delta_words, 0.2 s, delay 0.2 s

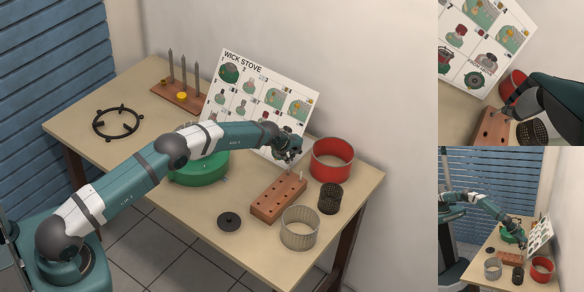R 235 1305 1269, 5 100 4, 80 -7 60, 0, tips 15 36 124, 16 54 126, 7 43 69. Base. Camera 1427, 0 70 71, 100 0 0

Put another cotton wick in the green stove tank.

R left 47 up 54 away 10 ccw 3 open 1t501507498i501493497m500500496
